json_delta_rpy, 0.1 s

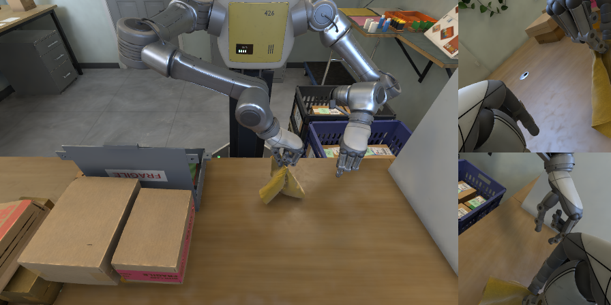R 595 76 158, 0 0 -100, 2 100 0, 0, tips 17 43 133, 18 58 134, 7 49 68, -11 47 60. L 590 253 133, 13 -5 -99, -94 32 -14, 16, tips 15 -28 134, 17 -74 136, 7 -47 80, -11 -44 72. Base. Camera 1099 -71 682, -72 -3 -69, -3 100 -1

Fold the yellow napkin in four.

{"right": {"position": {"x": -3.0, "y": -6.8, "z": 9.8}}}
